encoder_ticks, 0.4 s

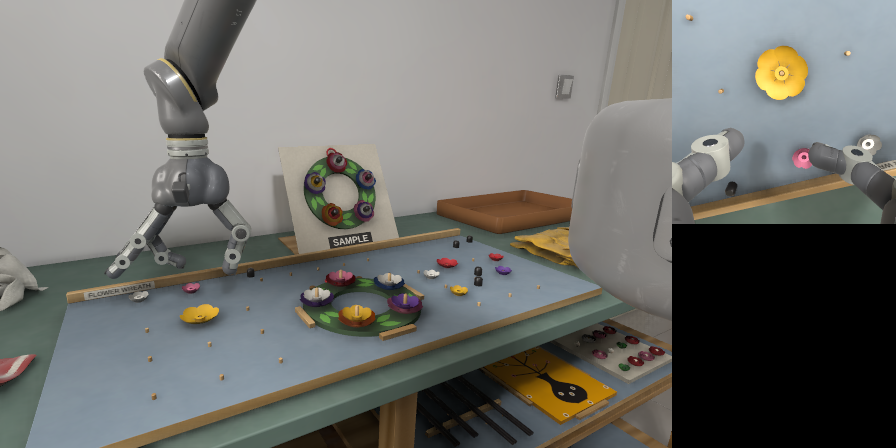R joints -14 58 1 75 -16 55 -60, 703 163 90, -1 0 -100, 49 87 0, 56, tips 0 -49 174, 30 119 162, 0 31 160, -30 125 157. Torso joints 812. Base. Camera 79 352 327, 77 -58 -27, -60 -80 0
1894,2713,2061,2898,1868,2674,1360,56,0,-49,174,30,119,162,0,31,160,-30,125,157,812,0,0,2048

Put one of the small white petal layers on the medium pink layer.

1846,2854,2048,2611,1828,2848,1352,39,0,-35,163,30,123,158,0,27,159,-30,124,158,812,0,0,2048
